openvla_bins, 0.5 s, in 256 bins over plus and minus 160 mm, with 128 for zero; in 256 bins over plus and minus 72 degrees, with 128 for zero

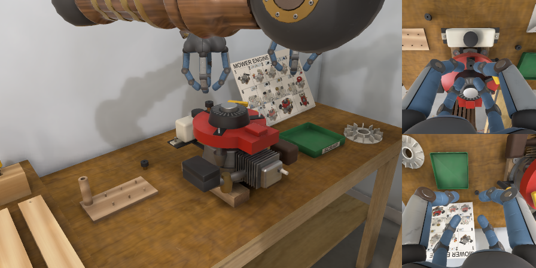R 314 -231 1150, 4 89 45, -98 -5 19, 65, tips 0 -42 178, 42 0 179, 0 42 179, -42 0 179. L 17 -154 1056, 4 89 45, 12 -45 88, 34, tips 0 27 179, 27 0 179, 0 -27 179, -27 0 179. Base. Camera 1373, -4 -89 -45

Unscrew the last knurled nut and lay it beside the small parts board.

128 128 128 128 128 128 84 128 128 128 128 128 128 128 128 128 128 128 128 133 128 129 128 134 131 45 128 128 128 128 128 128 128 128 128 128 128 128 128 128 128
